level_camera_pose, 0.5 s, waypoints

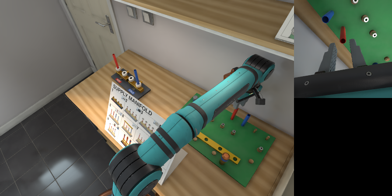R 342 694 470, 0 100 0, -93 0 -37, 27. Base. Camera 833, -10 78 62, 99 13 0
R585674368500600500407500463027 B500500500

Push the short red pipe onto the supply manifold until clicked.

R586685368500600500408500462027
